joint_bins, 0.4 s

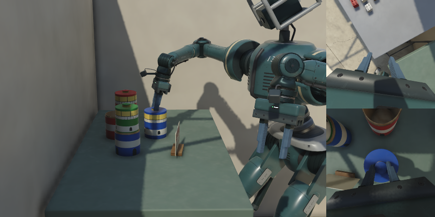R joints -7 94 3 123 -99 75 -135, 382 -398 136, 24 -4 -97, -17 -99 0, 33. L joints 115 81 -100 103 -93 94 -134, 435 460 243, 22 11 -97, 42 -91 0, 48. Torso joints 310. Base. Camera 1042 1184 602, -39 -88 -27, -91 40 0

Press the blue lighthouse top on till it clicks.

130 155 152 123 166 135 126 0 128 128 128 128 128 128 128 112 128 128 128 128
